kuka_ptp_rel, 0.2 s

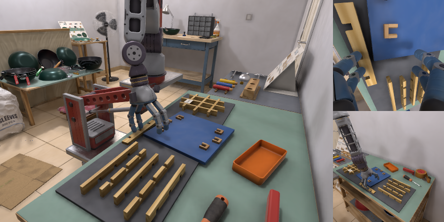R joints 64 30 133 75 14 -131, 541 -376 51, 30 -9 -95, 95 -10 31, 101, tips 18 -59 146, 18 58 147, -18 58 147, -18 -58 147. Torso joints 373. Base. Camera 878 -882 406, -43 80 -43, 87 49 4

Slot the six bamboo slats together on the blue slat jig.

PTP_REL {A1 -0.12, A2 -0.61, A3 0.40, A4 -0.19, A5 -0.05, A6 0.56}
GRIP(103.3)
SET_thumb({thumb_x -0.6, thumb_y 1.2, thumb_z -0.4})
